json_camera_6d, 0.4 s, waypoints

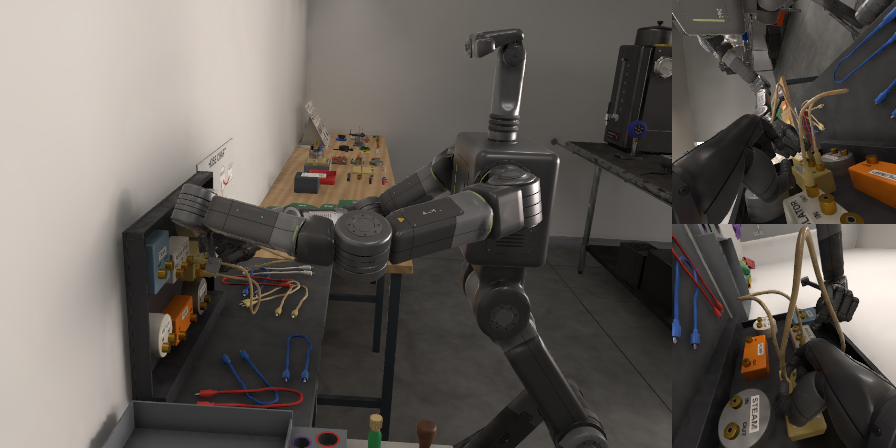R -272 109 1388, -76 64 -10, -1 -17 -99, 0, tips 18 37 105, 19 54 107, 6 45 63, -11 43 56, -22 42 51. L -252 51 1277, -49 38 79, -83 9 -56, 5, tips 18 -32 106, 18 -62 108, 7 -43 74, -10 -40 66, -22 -39 60. Base. Camera 1513, 4 -95 -29
{"right": {"position": [-0.272, 0.109, 1.388], "rotation": [0.651, 0.746, -0.138, -0.015, -0.169, -0.985], "gripper": 0.000, "thumb": [0.018, 0.037, 0.105], "index": [0.019, 0.054, 0.107], "middle": [0.006, 0.045, 0.063], "ring": [-0.011, 0.043, 0.056], "little": [-0.022, 0.042, 0.051]}, "left": {"position": [-0.252, 0.051, 1.277], "rotation": [0.284, 0.919, -0.273, -0.827, 0.091, -0.555], "gripper": 0.005, "thumb": [0.018, -0.032, 0.106], "index": [0.018, -0.062, 0.108], "middle": [0.007, -0.043, 0.074], "ring": [-0.010, -0.040, 0.066], "little": [-0.022, -0.039, 0.060]}, "base": [0.000, 0.000, 0.000]}

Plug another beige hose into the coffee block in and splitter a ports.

{"right": {"position": [-0.282, 0.106, 1.392], "rotation": [0.647, 0.750, -0.140, -0.013, -0.174, -0.985], "gripper": 0.000, "thumb": [0.020, 0.055, 0.094], "index": [0.023, 0.036, 0.096], "middle": [0.006, 0.045, 0.063], "ring": [-0.010, 0.043, 0.056], "little": [-0.022, 0.041, 0.051]}, "left": {"position": [-0.252, 0.051, 1.277], "rotation": [0.284, 0.919, -0.273, -0.827, 0.091, -0.555], "gripper": 0.006, "thumb": [0.017, -0.032, 0.106], "index": [0.018, -0.063, 0.108], "middle": [0.006, -0.043, 0.074], "ring": [-0.010, -0.040, 0.066], "little": [-0.021, -0.039, 0.060]}, "base": [0.000, 0.000, 0.000]}
